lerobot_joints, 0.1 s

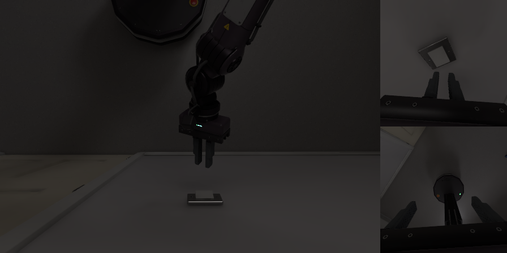R joints 165 0 -122 96 -43 71 -165, 370 55 1385, 0 0 -100, 0 -100 0, 110. L joints 30 123 -63 110 -9 -29 100, 422 702 1211, 63 63 -45, 46 -77 -45, 18. Torso joints 877. Camera 379 609 2027, 1 1 -100, -71 71 0
{"right_j1.pos": 165.3, "right_j2.pos": 0.4, "right_j3.pos": -121.7, "right_j4.pos": 96.2, "right_j5.pos": -43.4, "right_j6.pos": 71.3, "right_j7.pos": -164.6, "right_grip.pos": 100, "left_j1.pos": 30.5, "left_j2.pos": 122.8, "left_j3.pos": -63.2, "left_j4.pos": 110.4, "left_j5.pos": -9.1, "left_j6.pos": -28.9, "left_j7.pos": 100.5, "left_grip.pos": 16, "t1.pos": 877.1}

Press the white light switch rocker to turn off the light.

{"right_j1.pos": 165.0, "right_j2.pos": -0.1, "right_j3.pos": -121.9, "right_j4.pos": 95.6, "right_j5.pos": -43.4, "right_j6.pos": 71.5, "right_j7.pos": -164.6, "right_grip.pos": 100, "left_j1.pos": 31.3, "left_j2.pos": 126.0, "left_j3.pos": -65.9, "left_j4.pos": 115.2, "left_j5.pos": -7.3, "left_j6.pos": -30.5, "left_j7.pos": 101.0, "left_grip.pos": 46, "t1.pos": 877.1}
